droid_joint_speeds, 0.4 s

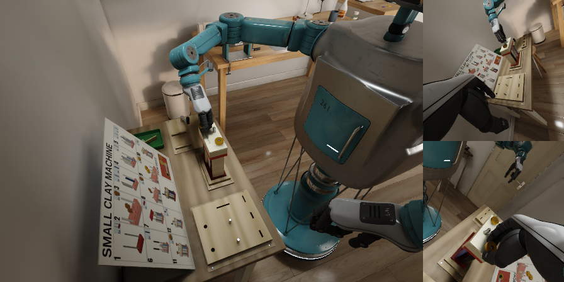R joints 100 46 -92 88 121 -67 -55, 512 -172 194, -1 0 -100, -1 100 0, 20, tips 16 29 124, 24 63 125, 7 65 125. L joints 100 85 -77 129 100 -64 -1, 400 280 253, 0 0 -100, -69 72 0, 35, tips 15 -12 125, 15 -81 126, 7 -43 74. Torso joints 284. Base. Camera 658 340 667, -22 -65 -72, -94 35 -3

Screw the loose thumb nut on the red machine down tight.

[0.39, 0.28, -0.49, 0.81, -1.17, 0.78, 2.42, 0.95, 0.000, 0.000, 0.000, 0.000, 0.000, 0.000, 0.000, 0.000, 0.000, 0.00, -0.01, 0.00, 0.00, 0.00, 0.00, 0.00, 0.63, 0.000, 0.000, 0.000, 0.000, 0.000, 0.000, 0.000, 0.000, 0.000, 0.000, 0.000, 0.000, 0.000]
